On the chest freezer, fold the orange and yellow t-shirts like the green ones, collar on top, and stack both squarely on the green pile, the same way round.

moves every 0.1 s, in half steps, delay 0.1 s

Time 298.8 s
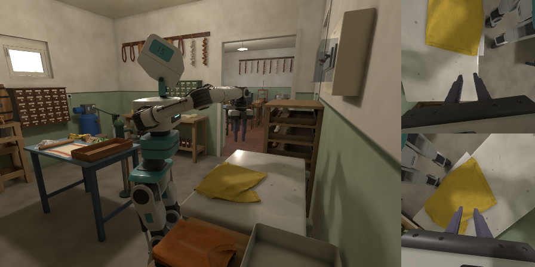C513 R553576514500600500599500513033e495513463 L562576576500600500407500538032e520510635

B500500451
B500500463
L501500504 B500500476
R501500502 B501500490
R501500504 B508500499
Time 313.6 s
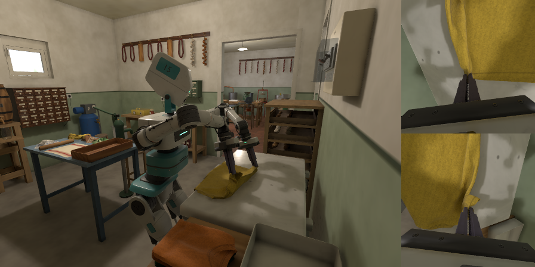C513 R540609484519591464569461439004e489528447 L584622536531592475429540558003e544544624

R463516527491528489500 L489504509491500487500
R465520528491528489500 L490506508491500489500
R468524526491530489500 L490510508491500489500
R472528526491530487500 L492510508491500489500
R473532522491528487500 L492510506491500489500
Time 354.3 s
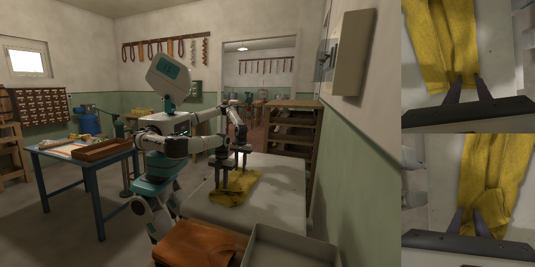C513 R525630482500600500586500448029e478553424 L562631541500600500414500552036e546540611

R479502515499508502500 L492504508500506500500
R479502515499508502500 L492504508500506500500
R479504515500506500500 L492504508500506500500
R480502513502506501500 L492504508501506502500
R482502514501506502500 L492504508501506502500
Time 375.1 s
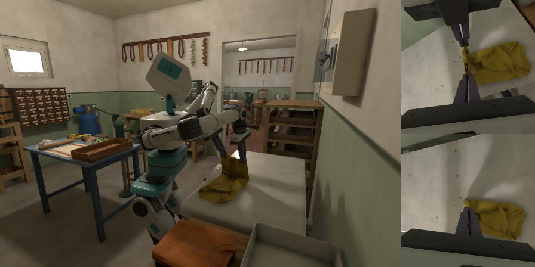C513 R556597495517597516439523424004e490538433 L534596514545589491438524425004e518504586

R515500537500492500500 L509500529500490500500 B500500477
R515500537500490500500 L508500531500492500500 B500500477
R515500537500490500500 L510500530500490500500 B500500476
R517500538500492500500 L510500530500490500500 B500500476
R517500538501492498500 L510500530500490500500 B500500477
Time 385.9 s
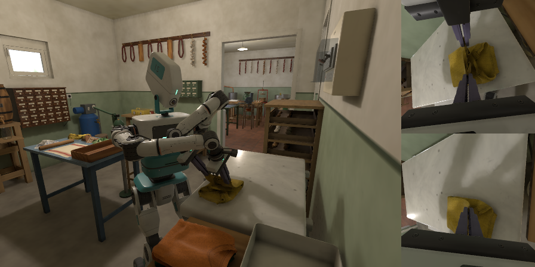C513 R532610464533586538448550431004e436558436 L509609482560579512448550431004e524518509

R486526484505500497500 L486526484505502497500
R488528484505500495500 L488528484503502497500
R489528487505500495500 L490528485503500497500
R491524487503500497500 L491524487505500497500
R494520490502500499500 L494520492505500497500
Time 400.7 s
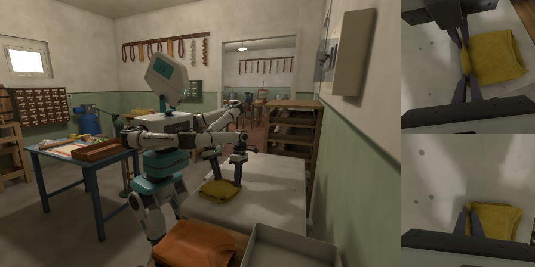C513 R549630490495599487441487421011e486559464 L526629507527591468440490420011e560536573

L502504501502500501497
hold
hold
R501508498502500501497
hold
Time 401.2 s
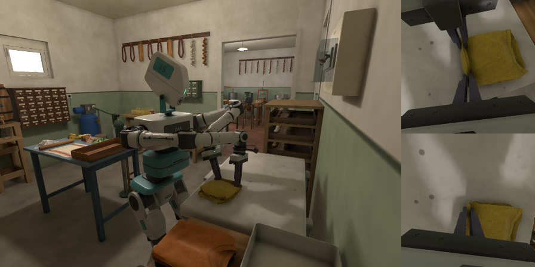C513 R549630490495599487441486421009e486559465 L526629506527591468440490420006e560536573

R501508498
hold
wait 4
R501506498505500497500 L500502500
R501502498510500492500 L500498500
R499494496 L500490500
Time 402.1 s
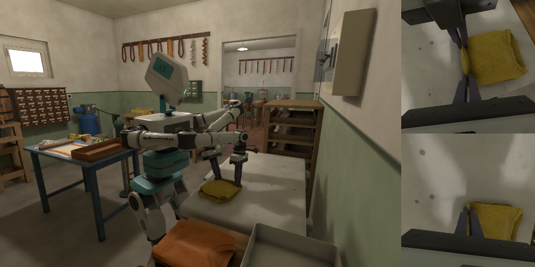C513 R549630491496599489441488420007e485559463 L526629507527591468440490420006e560536573

R497484495505502497500 L501482498502500499500
R497474495 L499472498
R498466493503500497500 L495464495503500497500e485468496
R496456493505500495500 L496458493505500497500e479462492
R492450490505500497500 L494452490505500497500
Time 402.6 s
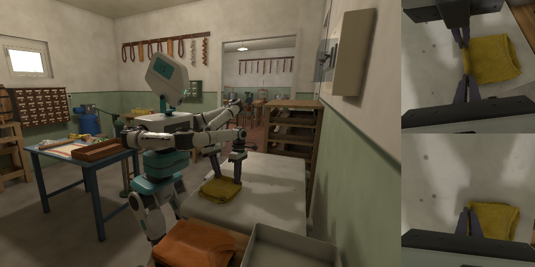C513 R548623489500600494440495420006e482555456 L526622506529591470440493420006e556529573

R491448487505500497500 L491448489505500497500
R489448487505500497500 L489448489505500497500
R488448484505500497500 L490446485505500495500
R488446482505500495500 L488446482505500495500
R484448481505500497500 L486446482505500497500
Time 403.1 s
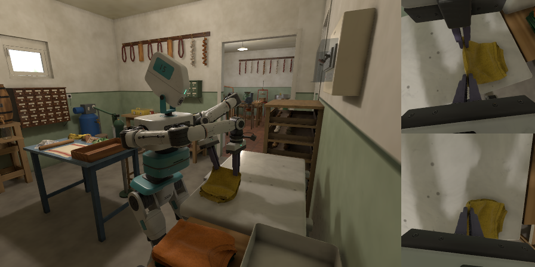C513 R546610486503600498440500420006e478549451 L523608503532591474440498420006e552522571

R483446479505500497500 L484446481505500497500
R484446477505500497500 L483446479505500495500
R482446474505500497500 L482446476505500495500e468468479
R480446474505500497500 L482446474505500497500
R479444471505500495500 L481444472503500497500
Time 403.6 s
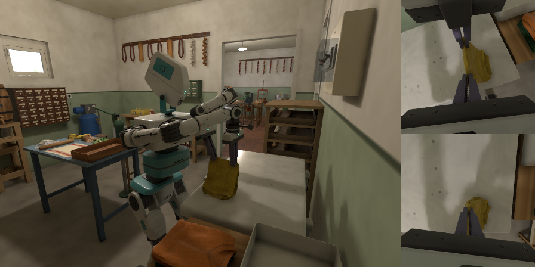C513 R541594480506600503440506420006e471543444 L519593497535591479440504420006e545514565

R477446469505500497500 L479444471503500497500
R476446468505500497500 L477444469505500495500
R476446466505500497500 L476444468505500495500
R474446466505500497500 L476446468505500497500
R477452469503500497500e469474485 L477450469503500497500
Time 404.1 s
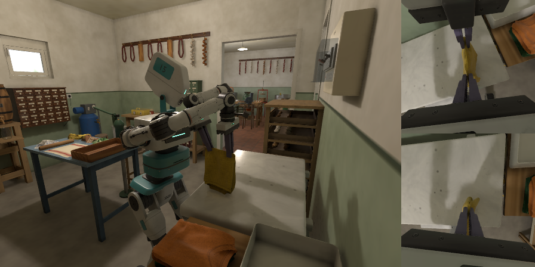C513 R534579471510599508440512421006e463538437 L513577489538591483440510420006e535508557

R481458472503500497500e468468489 L481456472503500497500
R484466477e474476491 L484464477
R486474482502500499500 L486474482501500498500
R491484487 L491484489
R494490492 L496490493501500498500
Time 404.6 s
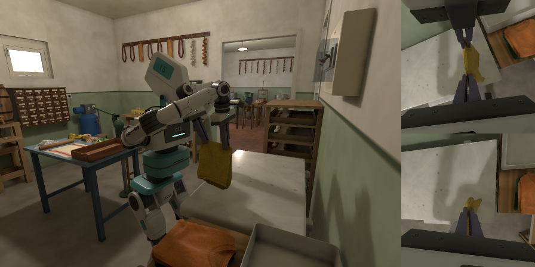C513 R529568464512599511441516421006e456532434 L507566482540591485441513421006e527505551

hold
hold
L500500500
hold
hold
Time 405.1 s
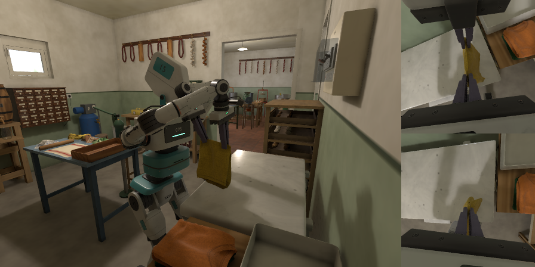C513 R528567463512599511441516421006e455531433 L507565481540590485441514421006e525505550

hold
hold
hold
hold
hold
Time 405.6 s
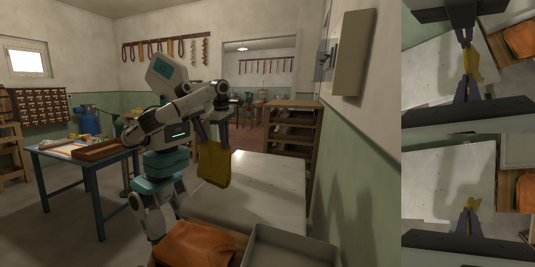C513 R528567463512599511441516421006e455531434 L507565481540590485441514421006e525505550

hold
hold
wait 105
B500500499
B500500491
B500500477
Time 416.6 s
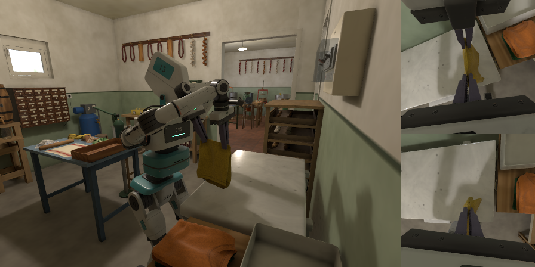C513 R527567462512599511440516422006e454531433 L506565480540590485440513421006e526505549

R499500498 B500500461
B500500447
R499498498 L498500499502502501500 B500500438
L498500499 B500500434
R498500499 B500500434
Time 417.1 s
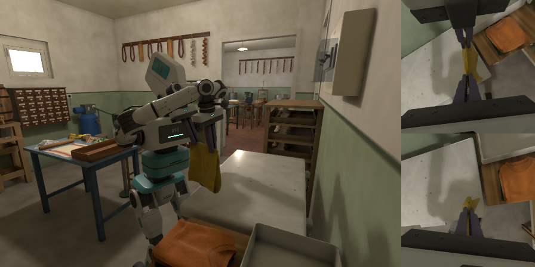C513 R508567446514599508425516435006e431531433 L491565468536591478425514436006e525505531

B500500438
B500500446
R502500501500502500500 B500500458
R504500501 B500500474
R504500501500500500500 B500500490
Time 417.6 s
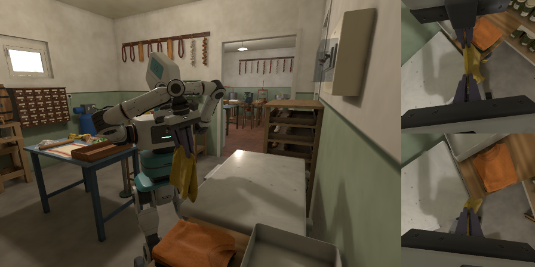C513 R489567435516599505414517451006e410531436 L476565460531591471414514451006e520505516

hold
L502498501
hold
L500500500
hold
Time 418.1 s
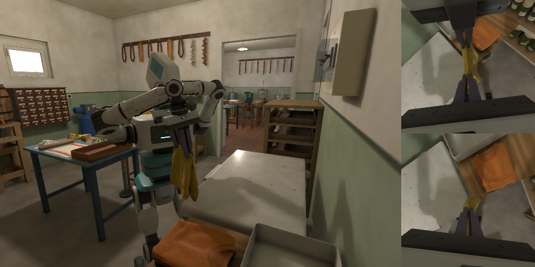C513 R489567435516599505415517451006e410531437 L476565460531591471414514451006e521505516

hold
hold
hold
R502498499499502502500 L499500496
R504494495499502504500e508484510 L498500491501502498500
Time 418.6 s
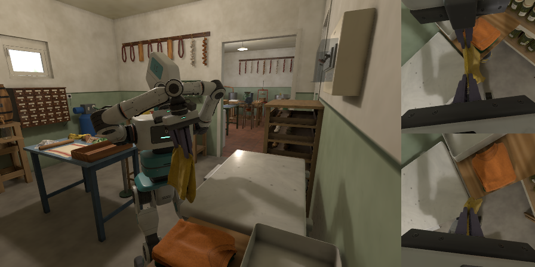C513 R489567435516599505414516451006e410531437 L476565459531591471414514451006e520505516

R501494488500504500500e500482508 L499498487501504496500
R499492481501506496500e491492502 L502496484501506496500
R497492472502508494500e490496499 L504494476504508495500
R499490466502510492500 L508490471504510493500
R501488459505512491500 L510488465505514491500
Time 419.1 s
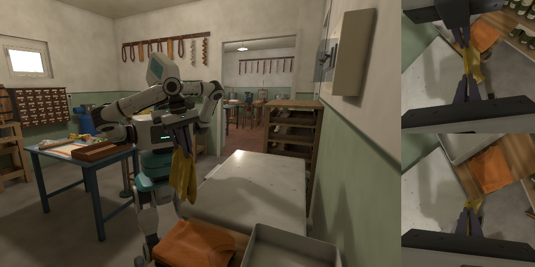C513 R489565430518598505412518456006e409529438 L477564455533590472412518455006e518506514

R501488452505514489500 L512488458505516489500
R503488445505516489500 L518488451503516488500
R504486439504518487500 L519486445504518487500
R509488438504520487500 L522486444504518487500
R507490438504520487500 L524490444504518487500
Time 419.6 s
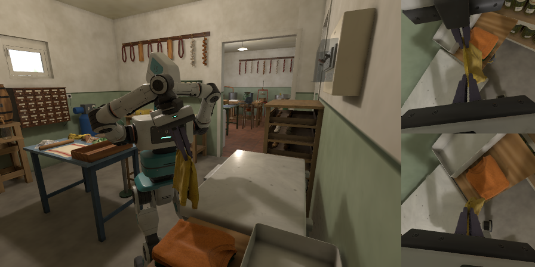C513 R490561415530595506409530470006e408530437 L481560442538587470409530470006e514508510

R511490439502518486500 L528490443502520486500
R513490439502518486500 L531490442502520486500
R515492440502520486500 L531492442502518484500
R516494440502520484500 L532494443500520484500
R516496440500518484500 L534496445500520485500
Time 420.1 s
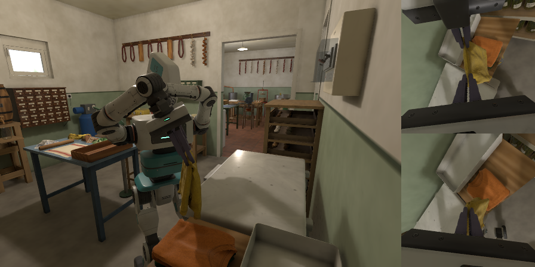C513 R493558396544590502411544489006e411532437 L490558424545582465411544489006e508513504

R518496443500518485500 L536496446500518485500
R519498445500520485500 L536496446500518485500
R519498445498520485500 L536498446500520485500
R521500448498520485500 L538500446498520485500e512522485
R524502451498518485500 L539502449498520485506e515524483
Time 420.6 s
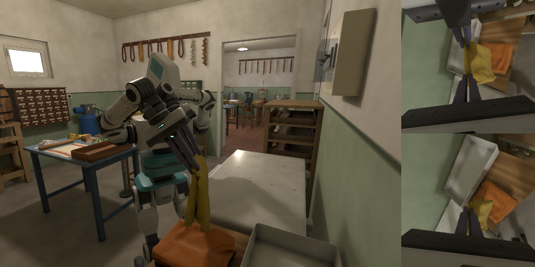C513 R498558381556583493418556505006e415534437 L500557409549576457417556505006e508519500

R524502451498518485500 L540502451498520485500
R523502453498520485500 L540502453496518484500
R524504457498520485500 L539504455496518484500
R524506459496520484500 L541508455496520484500
R523508461495518486500 L541508457495520486500
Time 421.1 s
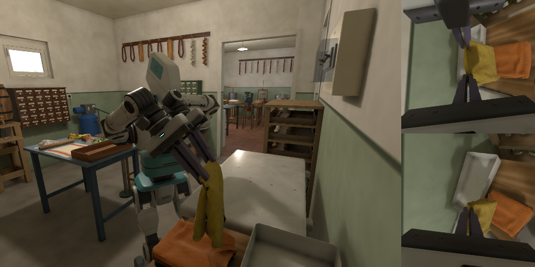C513 R505559369565574481429568517006e417538436 L512558395551567446429568518006e513523498

R522508465495518486500 L539508463495518486500
R524508471495516486500 L538508469495516488500
R520508474495516488500 L533508472496514491500
R516508480496514491500 L527508476496512491500
R514506485496510491500 L524506482496512491500
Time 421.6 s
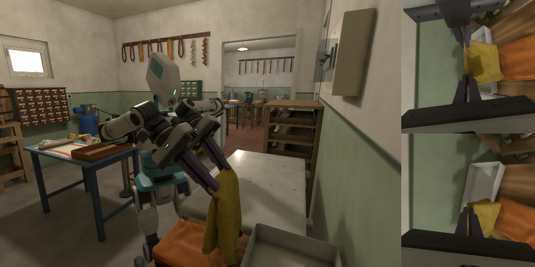C513 R511562361569565468440576525006e415542434 L521561387549560436439576524006e520526498

R511504489498508493500 L518506486498510493500
R508504492497506495500 L515506492499506496500
R505504495499504496500 L510504494499504498500
R503504497499504498500 L505500495499502498500
L502500499
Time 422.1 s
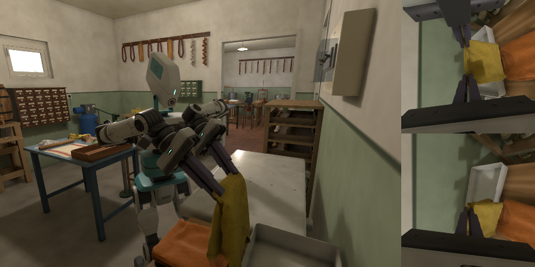C513 R513563359570562463444579526006e414543433 L525562384547557432444578527006e523527499

hold
hold
hold
hold
hold
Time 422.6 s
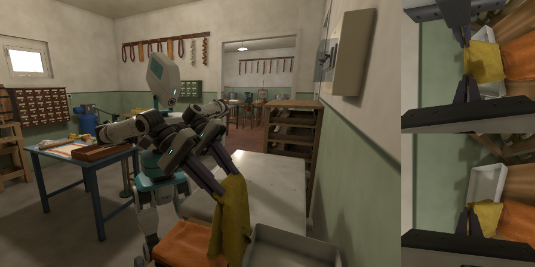C513 R513563359570561463444579526006e413543433 L525562384547556432444579527006e523527499

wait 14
R501502498 L502502501
R502504499 L502504499
R506510500 L507510498
R509514498 L509516498
R511520497 L511522499
R513526497 L513526499
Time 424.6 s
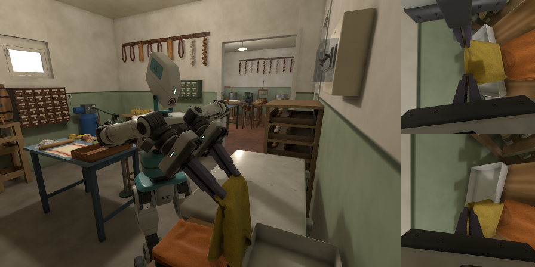C513 R514565359570561463444579526006e414544433 L526564384547556432444579527006e524528498

R511532497 L513530499
R506536500 L508534500
R499536502 L499536502
R491536504 L492536506
R483530508 L483534508
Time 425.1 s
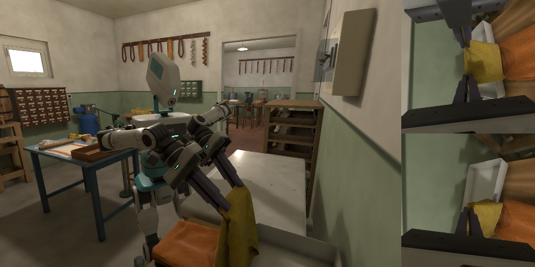C513 R516575359569561463444579526006e412550432 L528574384547556432444579526006e527532498

R478526511502500501500 L478526511
R472520513 L472518513502500501500
R469514514501500502500 L469514516501500502500
R467510516501500502500 L466510518503500505500
R466506518503500503500 L467506516
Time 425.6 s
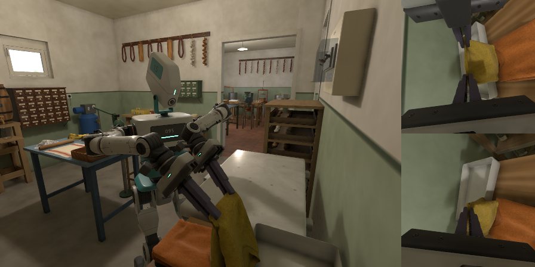C513 R510581362569562463444578527006e403551429 L522580387547557433444578527006e527532498

R465508515503500503500 L467508516503500503500
R467512516503500505500 L467512516
R469516514 L469516516501500502500
R472516513501500502500 L471518515501500504500
R474520512 L474518512
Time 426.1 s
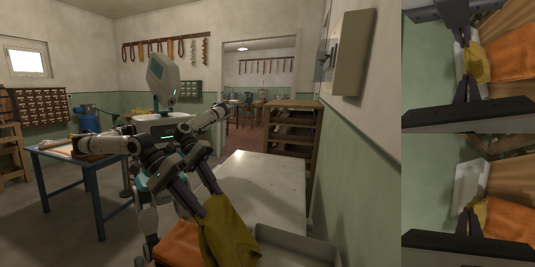C513 R501584366567565464441576528006e392551429 L513583391545560434441576528006e525531497

R478520511501500502500 L476518510
R481516507 L481516509502500501500
R486512506 L488512507
R490508506 L493508504
R495504503 L495506503
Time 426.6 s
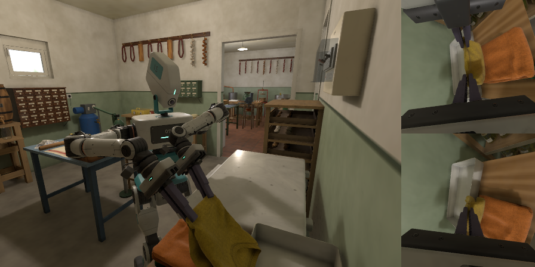C513 R495588369566566464440575529006e385553429 L507587394544561434440575529006e523532496

R498502501502500501500 L498502501
hold
hold
hold
hold
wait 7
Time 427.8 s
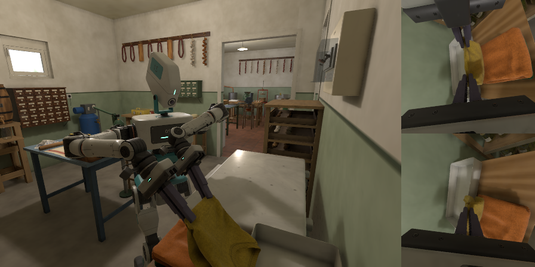C513 R494589369566567465440574529006e385553429 L507588394544561434440575529006e523532496

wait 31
R498502501 L498502501
R495504503 L493506504499500502500
R488510505 L486510506
R481514507 L483512508e490496497
R476518510499500502500 L476518510
R472520513 L473522513502500501500
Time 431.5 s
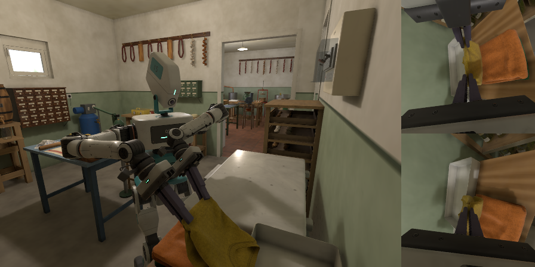C513 R492591371566567465440574529006e382554429 L504590396544561434439574529006e522532496

R472524513502500501500 L473524513
R472526513502500501500 L473524513501500502500
R473526513501500502500 L473526513
R474526512 L473526513
R476526512501500502500 L474528512501500502500
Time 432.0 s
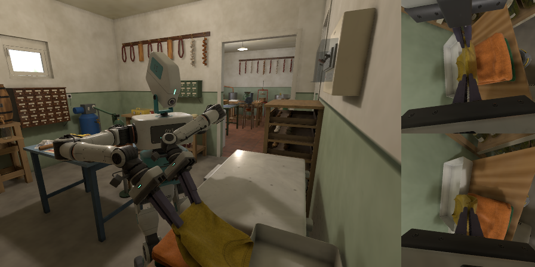C513 R484598374565568465439573529006e373556431 L496597399543562435438573529006e519533494

R476528512 L474528512
R476528510501500502500 L476528512501502502500
R476528510 L478528513501502502500
R480524511501500502500 L480524511501500502500
R483520508501500502500 L483520508
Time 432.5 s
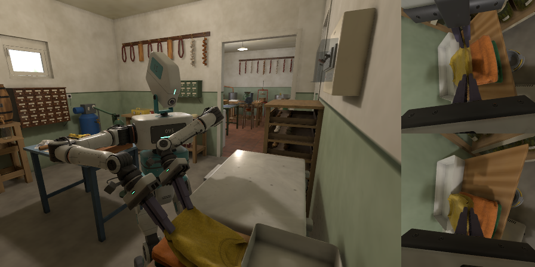C513 R477606378563570466437572530006e366559433 L489605403541564435437571530006e516537492

R488514505 L488514505502500501500
R493510502502500501500 L495508503
L498504501
hold
hold
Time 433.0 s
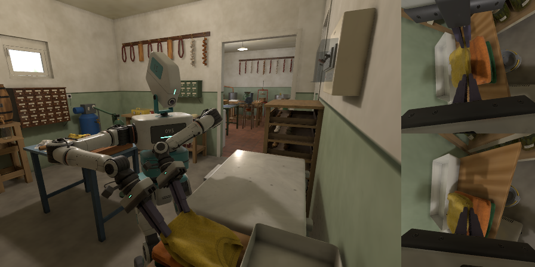C513 R475609379563570467436571531006e365560433 L487608404541565435436571531006e514538491

hold
hold
hold
hold
hold
hold
R498500499
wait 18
R498502501 L498502501
R496506501 L495506503
R491510502 L491510504
R488512505 L489512503
